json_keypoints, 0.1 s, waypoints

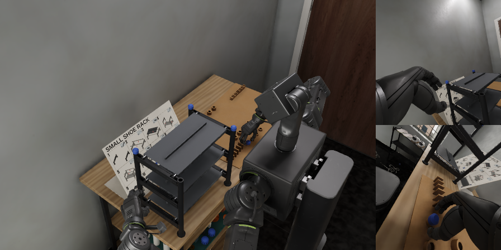R 369 -428 35, 0 1 -100, 42 91 0, 40, tips 12 13 104, 20 65 105, 5 66 105, -9 34 55, -18 33 50. L 321 379 435, 20 -72 -66, -81 25 -52, 31, tips 8 -18 104, 18 -61 105, 4 -62 105, -8 -34 56, -18 -33 50. Base. Camera -217 886 1407, 44 -60 -67, -80 -59 0
{"right": {"points": [369.6, -428.8, 154.5, 356.5, -455.0, 34.4, 381.5, -400.8, 34.7], "thumb": [12.2, 13.1, 104.1], "index": [19.9, 65.3, 105.2], "middle": [5.0, 65.6, 105.0], "ring": [-8.7, 34.3, 55.2], "little": [-17.7, 32.8, 49.9]}, "left": {"points": [296.8, 465.2, 515.1, 300.1, 385.1, 422.2, 341.5, 372.2, 448.8], "thumb": [7.8, -18.0, 103.9], "index": [17.8, -61.3, 105.1], "middle": [3.5, -61.6, 104.8], "ring": [-7.9, -33.5, 55.6], "little": [-17.6, -32.8, 49.9]}, "base": [0.0, 0.0, 0.000]}

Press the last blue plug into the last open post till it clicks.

{"right": {"points": [368.7, -428.3, 150.6, 356.3, -455.5, 30.6, 381.7, -401.9, 30.5], "thumb": [12.3, 13.9, 104.1], "index": [19.9, 65.5, 105.2], "middle": [5.0, 66.2, 105.0], "ring": [-8.7, 34.3, 55.1], "little": [-17.4, 32.8, 50.1]}, "left": {"points": [296.4, 464.9, 515.3, 300.8, 385.5, 421.9, 341.6, 372.4, 448.6], "thumb": [7.9, -17.5, 104.1], "index": [17.6, -62.0, 104.9], "middle": [3.5, -61.5, 104.9], "ring": [-8.0, -33.6, 55.0], "little": [-17.5, -32.8, 49.8]}, "base": [0.1, -0.5, 0.000]}
